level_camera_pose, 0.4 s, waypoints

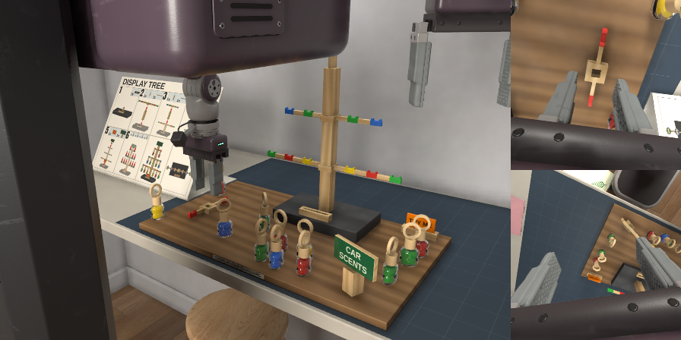R 245 91 532, 0 100 0, -100 0 7, 94. L -113 358 938, 0 100 0, -76 0 65, 45. Base. Camera 432, 0 32 95, 100 1 0
R561523383500600500400500507094 L472590485500600500424500565045 B500500500

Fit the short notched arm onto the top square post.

L472601485500600500424500564045
